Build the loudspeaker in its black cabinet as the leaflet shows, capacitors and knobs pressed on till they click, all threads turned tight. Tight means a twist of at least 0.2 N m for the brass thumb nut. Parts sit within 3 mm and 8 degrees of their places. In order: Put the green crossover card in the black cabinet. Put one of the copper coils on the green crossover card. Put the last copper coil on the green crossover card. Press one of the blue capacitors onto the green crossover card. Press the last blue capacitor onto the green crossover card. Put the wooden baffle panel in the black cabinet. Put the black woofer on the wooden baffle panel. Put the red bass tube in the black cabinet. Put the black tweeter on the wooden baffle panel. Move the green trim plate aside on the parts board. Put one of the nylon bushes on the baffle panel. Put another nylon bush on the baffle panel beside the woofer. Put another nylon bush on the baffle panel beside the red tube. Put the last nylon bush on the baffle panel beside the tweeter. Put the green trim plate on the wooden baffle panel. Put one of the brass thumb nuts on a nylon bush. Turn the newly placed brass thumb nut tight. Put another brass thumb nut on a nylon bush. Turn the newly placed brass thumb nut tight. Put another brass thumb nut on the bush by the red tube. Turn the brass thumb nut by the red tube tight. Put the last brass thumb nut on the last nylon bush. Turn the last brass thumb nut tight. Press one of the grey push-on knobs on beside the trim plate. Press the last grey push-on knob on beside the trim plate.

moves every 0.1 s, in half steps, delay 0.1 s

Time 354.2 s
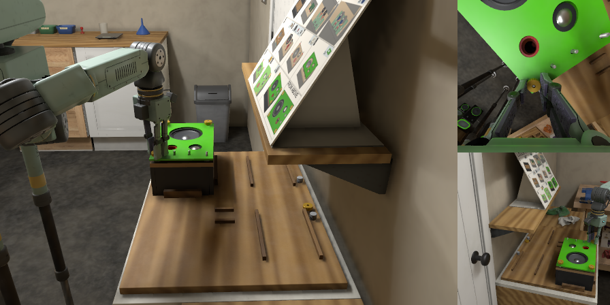C526 R449610477500600500575500434024e410555395

R498500500500606500500e498500498
R500500498500594500500e504508500
R498500498498590500500e498494502
R498500500500588500500e500498500
R498500500500588500500e500500500
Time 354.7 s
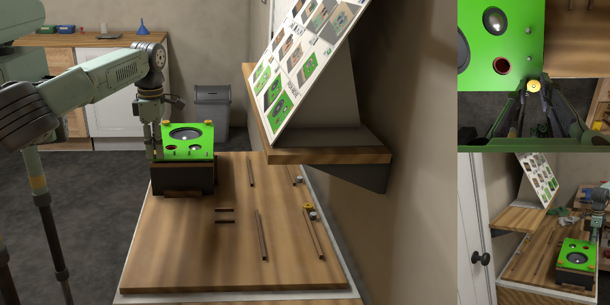C526 R449609476500600500494500400025e411556395

R500500498500586500500e502504500
R500500498500586502500e498496502
R498500500500582502500e500498500
R498500500500554500500
hold
